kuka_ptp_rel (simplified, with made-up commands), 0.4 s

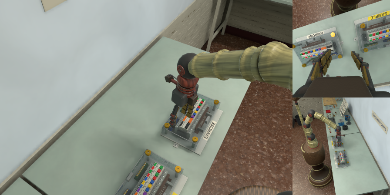R joints 36 -5 29 102 0 53 170, 414 -280 204, 1 -1 -100, 43 90 -1, 74. Torso joints 244. Base. Camera 349 320 975, 22 -63 -74, -94 -33 0

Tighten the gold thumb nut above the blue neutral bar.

PTP_REL {A1 -0.01, A2 -1.45, A3 -0.46, A4 0.91, A5 -0.02, A6 1.02, A7 0.02}
GRIP(91.7)
